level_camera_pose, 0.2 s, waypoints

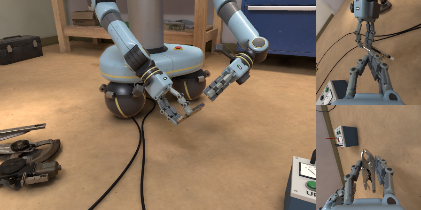R 70 338 676, 60 66 -45, -58 75 32, 37. L 158 295 739, -74 52 -43, -9 56 83, 0. Camera 502, -1 41 91, 100 2 0
R518584419560566455442575532037 L539574435426552457491556583000

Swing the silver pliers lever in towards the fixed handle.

R506584420554571455441571540001 L551565437426552457490555583021
